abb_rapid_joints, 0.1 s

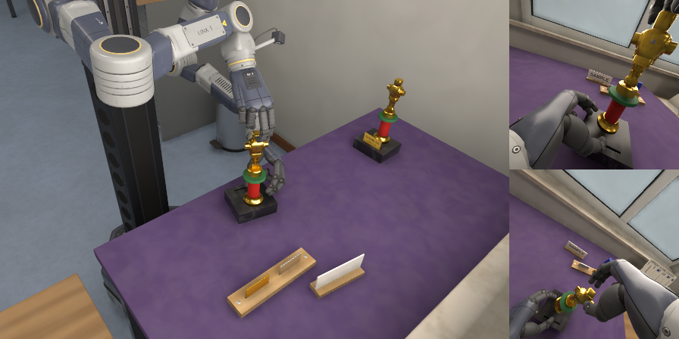R joints 8 87 -92 103 53 -105 114, 440 -3 257, 0 0 -100, 92 -38 0, 34, tips 15 23 124, 24 72 125, 6 72 126, -10 42 58, -22 41 52. L joints 30 -20 -25 91 67 -34 -26, 428 33 50, 25 -79 -56, -97 -23 -12, 51, tips 15 -14 124, 24 -80 126, 6 -80 125, -10 -40 66, -21 -39 60. Torso joints 666. Base. Camera 910 -579 774, -48 59 -65, 75 66 5
T_ROB_R: MoveAbsJ [7.7,87.1,-92.4,102.8,53.1,-104.8,113.7], vmax, fine, tool0;
T_ROB_R: g_MoveTo 33.9;
T_ROB_R: Set_thumb [15.0,22.7,124.4];
T_ROB_R: Set_index [24.4,71.5,125.5];
T_ROB_R: Set_middle [6.0,71.7,125.6];
T_ROB_R: Set_ring [-10.2,42.0,57.7];
T_ROB_R: Set_little [-22.0,40.8,51.9];
T_ROB_L: MoveAbsJ [29.6,-20.1,-25.0,91.1,66.8,-33.8,-25.7], vmax, fine, tool0;
T_ROB_L: g_MoveTo 51.5;
T_ROB_L: Set_thumb [14.9,-13.7,124.3];
T_ROB_L: Set_index [23.5,-79.8,125.6];
T_ROB_L: Set_middle [6.5,-80.5,125.5];
T_ROB_L: Set_ring [-9.8,-40.2,66.4];
T_ROB_L: Set_little [-21.5,-39.1,60.1];
Set_torso [665.9];
Set_base [0.0,0.0,0.0];

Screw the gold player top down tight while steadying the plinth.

T_ROB_R: MoveAbsJ [18.0,89.9,-93.8,110.4,51.6,-87.2,92.1], vmax, fine, tool0;
T_ROB_R: g_MoveTo 37.1;
T_ROB_R: Set_thumb [14.7,20.4,124.4];
T_ROB_R: Set_index [24.4,73.0,125.5];
T_ROB_R: Set_middle [6.0,72.0,125.6];
T_ROB_R: Set_ring [-10.3,40.4,63.5];
T_ROB_R: Set_little [-21.4,39.9,55.7];
T_ROB_L: MoveAbsJ [29.6,-20.1,-25.0,91.3,66.4,-33.8,-25.6], vmax, fine, tool0;
T_ROB_L: g_MoveTo 54.0;
T_ROB_L: Set_thumb [10.3,-11.4,124.0];
T_ROB_L: Set_index [23.5,-80.0,125.6];
T_ROB_L: Set_middle [6.3,-80.2,125.8];
T_ROB_L: Set_ring [-9.9,-40.2,66.5];
T_ROB_L: Set_little [-21.3,-39.2,60.2];
Set_torso [663.9];
Set_base [0.0,-0.2,0.0];
